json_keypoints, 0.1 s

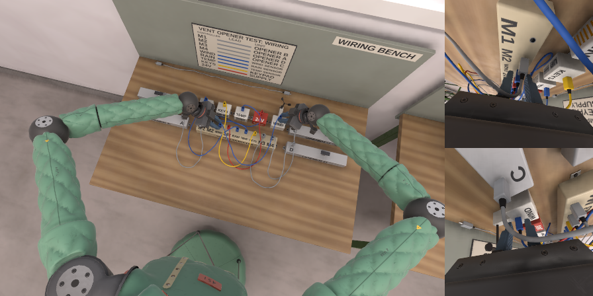R 847 -195 65, 15 56 -82, -97 26 0, 25. L 743 89 67, 0 -59 -81, 100 -1 0, 25. Base. Camera 304 -46 1265, 27 7 -96, 24 -97 0
{"right": {"points": [829.3, -262.3, 162.6, 868.9, -201.0, 64.7, 825.6, -189.4, 64.7]}, "left": {"points": [742.7, 160.4, 163.8, 764.9, 89.1, 67.2, 720.2, 89.4, 67.0]}, "base": [0.0, 0.0, 0.000]}

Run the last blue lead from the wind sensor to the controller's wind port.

{"right": {"points": [828.7, -262.7, 162.1, 869.0, -201.5, 64.3, 824.0, -189.5, 64.4]}, "left": {"points": [742.6, 161.0, 164.5, 765.5, 89.7, 67.9, 718.9, 90.0, 67.9]}}
